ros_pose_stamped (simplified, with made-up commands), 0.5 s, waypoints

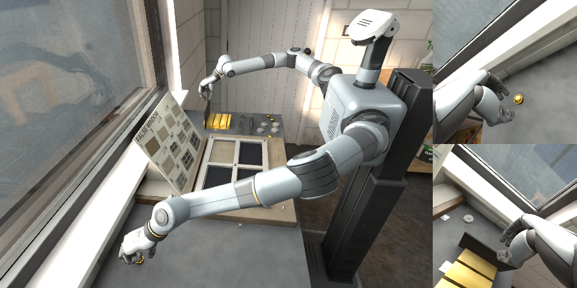R 670 -437 128, 0 0 -100, 100 0 0, 18, tips 17 30 123, 25 64 125, 6 64 125, -13 40 67. L 721 474 25, 2 0 -100, -97 -26 -2, 33, tips 17 -22 123, 26 -72 125, 6 -71 125, -13 -40 67. Base. Camera 437 861 718, 12 -81 -57, -99 -13 -1
right_pose: {position: {x: 0.6698, y: -0.4367, z: 0.1284}, orientation: {x: 0.708, y: 0.706, z: 0.001, w: 0.000}}
right_gripper: {position: 0.0177}
right_thumb: {thumb_x: 0.0168, thumb_y: 0.0297, thumb_z: 0.1233}
right_index: {index_x: 0.0250, index_y: 0.0640, index_z: 0.1248}
right_middle: {middle_x: 0.0056, middle_y: 0.0638, middle_z: 0.1249}
right_ring: {ring_x: -0.0131, ring_y: 0.0402, ring_z: 0.0667}
left_pose: {position: {x: 0.7213, y: 0.4743, z: 0.0247}, orientation: {x: -0.794, y: 0.608, z: -0.007, w: 0.008}}
left_gripper: {position: 0.0329}
left_thumb: {thumb_x: 0.0171, thumb_y: -0.0220, thumb_z: 0.1234}
left_index: {index_x: 0.0258, index_y: -0.0716, index_z: 0.1248}
left_middle: {middle_x: 0.0056, middle_y: -0.0713, middle_z: 0.1247}
left_ring: {ring_x: -0.0131, ring_y: -0.0401, ring_z: 0.0668}
base: {forward: 0.0000, left: 0.0000, turn_left: 0.000}

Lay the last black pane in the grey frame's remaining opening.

right_pose: {position: {x: 0.6708, y: -0.4338, z: 0.0736}, orientation: {x: 0.710, y: 0.704, z: 0.004, w: 0.001}}
right_gripper: {position: 0.0182}
right_thumb: {thumb_x: 0.0173, thumb_y: 0.0291, thumb_z: 0.1238}
right_index: {index_x: 0.0251, index_y: 0.0645, index_z: 0.1252}
right_middle: {middle_x: 0.0056, middle_y: 0.0640, middle_z: 0.1250}
right_ring: {ring_x: -0.0131, ring_y: 0.0403, ring_z: 0.0664}
left_pose: {position: {x: 0.7201, y: 0.4744, z: 0.0259}, orientation: {x: -0.794, y: 0.608, z: -0.007, w: 0.008}}
left_thumb: {thumb_x: 0.0170, thumb_y: -0.0223, thumb_z: 0.1231}
left_index: {index_x: 0.0253, index_y: -0.0711, index_z: 0.1250}
left_middle: {middle_x: 0.0056, middle_y: -0.0720, middle_z: 0.1248}
left_ring: {ring_x: -0.0128, ring_y: -0.0400, ring_z: 0.0673}
base: {forward: -0.0002, left: 0.0000, turn_left: 0.000}
